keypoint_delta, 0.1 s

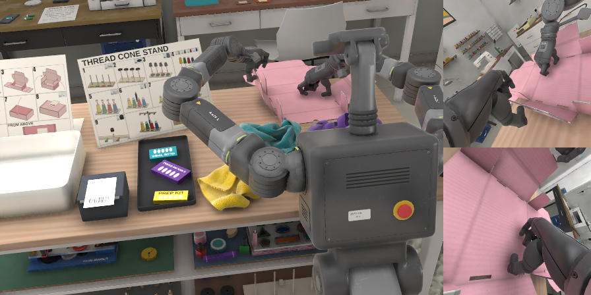R 298 857 1591, 2 98 18, -98 -1 20, 29, tips 16 17 107, 16 78 107, 6 44 74, -10 40 66, -21 39 59. L 93 732 1543, 21 94 25, -60 33 -73, 30, tips 17 -16 107, 16 -78 108, 6 -44 74, -10 -40 66, -22 -39 60. Base. Camera 856, -3 56 83, 100 5 0

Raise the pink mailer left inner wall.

R499508500507500497498501499t500499500i500503502m500500500r500500500l500500500 L514494505513497499506499493t500500500i500500501m500500500r500499500l500500500 B500500500
